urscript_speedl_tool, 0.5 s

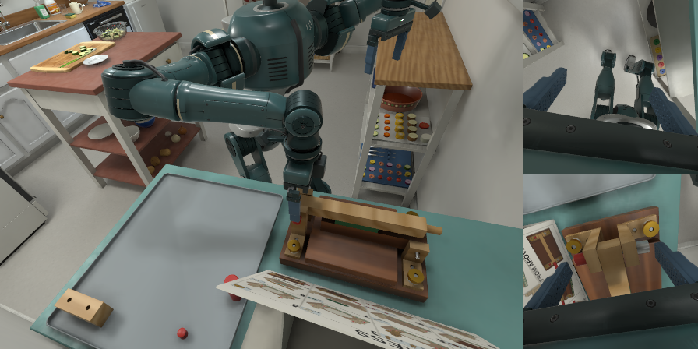R 44 451 380, 0 100 1, 32 -1 95, 110. L 306 327 735, 0 100 0, -81 0 -59, 110. Base. Camera 613, -7 70 71, 100 10 0

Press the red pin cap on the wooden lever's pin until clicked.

speedl(in_tool([0.000, 0.000, 0.046, 0.00, 0.00, 0.00]), a=5) # right
rq_move(0) # right
speedl(in_tool([0.000, 0.000, 0.000, 0.00, 0.00, 0.00]), a=5) # left
rq_move(0) # left
set_base([0.000, 0.000, 0.000])
